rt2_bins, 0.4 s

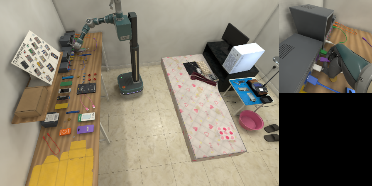R 688 -187 27, 46 -8 -88, -12 -99 3, 4, tips 16 33 106, 18 59 109, 7 45 63, -10 43 55, -22 42 50. Base. Camera 262 1647 1305, -15 -58 -80, -97 26 -1

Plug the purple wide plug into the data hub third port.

0 126 129 128 128 128 131 255 128 128 128 127 129 129 128 128 128 128 128 128 128 128 128 128 128 128
